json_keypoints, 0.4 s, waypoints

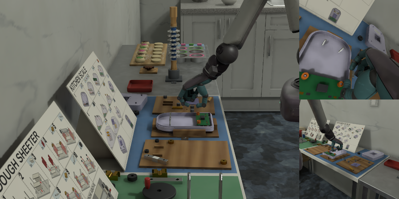R 457 104 59, 0 0 -100, 100 3 0, 12, tips 17 28 107, 17 66 107, 7 44 74, -10 40 66, -21 39 59. Base. Camera 60 1636 641, 33 -89 -33, -94 -34 -2
{"arm": {"points": [456.9, 103.8, 178.9, 441.3, 103.5, 58.8, 473.6, 104.4, 59.0], "thumb": [17.3, 27.5, 106.9], "index": [17.4, 66.0, 107.3], "middle": [6.6, 43.7, 74.0], "ring": [-9.5, 40.1, 66.0], "little": [-20.9, 39.3, 59.4]}, "base": [0.0, 0.0, 0.000]}

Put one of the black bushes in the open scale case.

{"arm": {"points": [507.3, 256.3, 177.2, 493.0, 247.9, 57.3, 521.2, 263.6, 57.2], "thumb": [17.3, 27.4, 107.0], "index": [17.4, 67.0, 107.3], "middle": [6.6, 43.8, 74.2], "ring": [-9.5, 40.2, 65.9], "little": [-20.7, 39.2, 59.6]}, "base": [-0.1, 0.0, 0.000]}
